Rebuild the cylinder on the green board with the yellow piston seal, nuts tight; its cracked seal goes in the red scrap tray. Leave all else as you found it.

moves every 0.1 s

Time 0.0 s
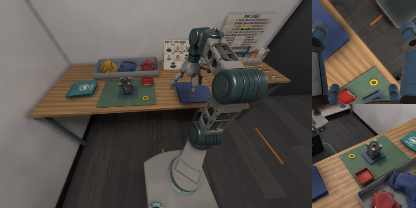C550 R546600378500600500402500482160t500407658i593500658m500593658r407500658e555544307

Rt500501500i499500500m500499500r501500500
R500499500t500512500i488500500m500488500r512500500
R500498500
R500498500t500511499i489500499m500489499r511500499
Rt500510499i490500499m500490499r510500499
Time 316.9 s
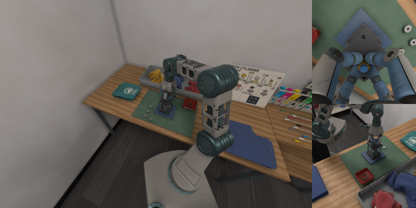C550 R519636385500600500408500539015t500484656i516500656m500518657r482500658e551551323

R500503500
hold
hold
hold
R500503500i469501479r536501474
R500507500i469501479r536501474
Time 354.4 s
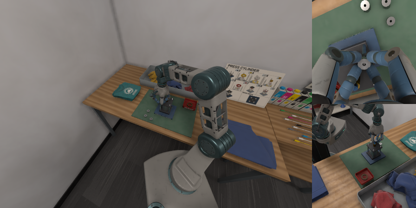C550 R508642380500600500497500600021t500480658i520500658m500520658r480500658e546554323

Rt500511494i483500491m500483491r517500491
Rt500521487i468500479m500468479r532500479
R500499500500502500500t500527482i459500469m500459469r541500469
R500499500500512500500t500526483m500461470
R500499500500523500500r539500470
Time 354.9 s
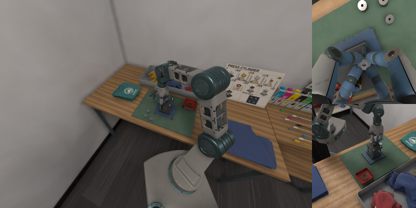C550 R508642380500600500509500600016t500483656i518500657m500518657r483500657e546554323

R500499500500528500500t500525484
R500499500500529500500
R500499500500530500500
R500499500500530500500
R500498500500530500500
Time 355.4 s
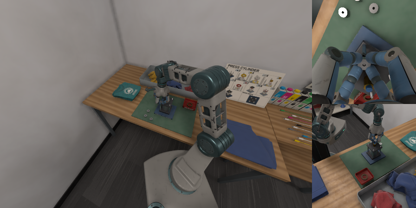C550 R508642380500600500559500581016t500483656i518500657m500518657r483500657e546553323

R500498500500528501500
R500499500500518501500
R500499500500507500500
hold
hold
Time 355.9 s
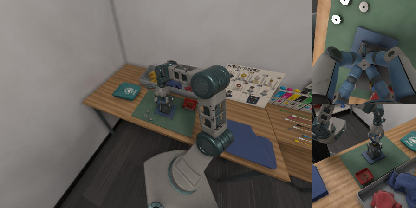C550 R508642380500600500574500567016t500483656i518500657m500518657r483500657e546553324

hold
hold
R500498500
hold
hold
Rt500513493i478500487m500478487r522500487
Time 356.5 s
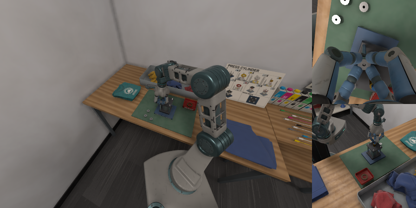C550 R508642380500600500574500567016t500483656i518500657m500518657r483500657e546553324

Rt500499500i501500500m500499500r501500500
Rt500498500i502500500m500502500r498500500
Rt500496500i504500500m500504500r496500500
Rr497500499
hold
Rt500499500i503500500m500503500r497500500
